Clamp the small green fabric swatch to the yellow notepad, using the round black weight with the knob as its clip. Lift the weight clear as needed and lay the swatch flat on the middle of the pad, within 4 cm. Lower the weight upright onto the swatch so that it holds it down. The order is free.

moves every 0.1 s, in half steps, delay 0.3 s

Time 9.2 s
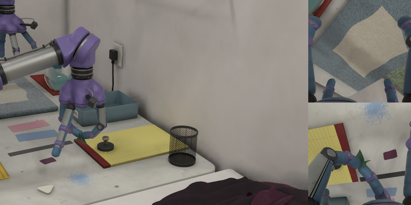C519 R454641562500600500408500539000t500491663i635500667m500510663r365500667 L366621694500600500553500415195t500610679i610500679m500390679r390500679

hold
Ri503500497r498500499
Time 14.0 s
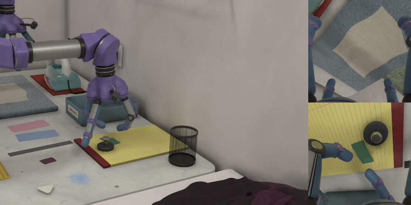C519 R473646594514599501409512541043t500468663i642500661m500530663r356500659 L366621694500600500553500415195t500610679i610500679m500390679r390500679

R503482498492472481500t500501500i504500496m499500500r498500499
R506482498492472481500t500501500i504500496m500499500r499500499
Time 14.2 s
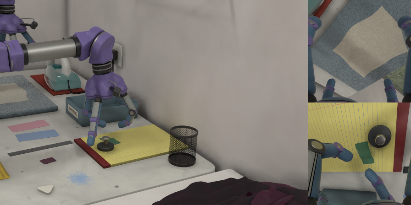C519 R474644594521598501407520530043t500467663i642500661m500530663r356500659 L366621694500600500553500415195t500610679i610500679m500390679r390500679

R506482498493472478500i503500497r501500500
R505482497493472478500i502500498r501500501
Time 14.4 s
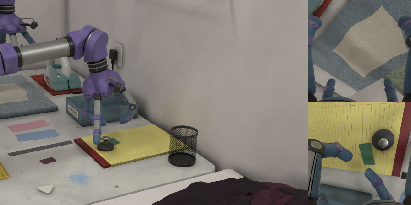C519 R474642593528596501406527519043t500467663i641500662m500529663r356500659 L366621694500600500553500415195t500610679i610500679m500390679r390500679

R505484497494472480500i502500498r499500499
R503486498495476484500t500501500i506500494m500501500r494500495
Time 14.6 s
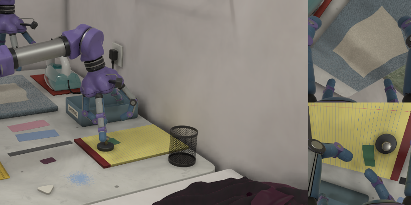C519 R475640593533594501406533511042t500468663i641500662m500529663r357500660 L366621694500600500553500415195t500610679i610500679m500390679r390500679

R503490498497484488500t500499500i506500495m500500499r496500496
R502494499497492492500t500500499i505500496r499500499
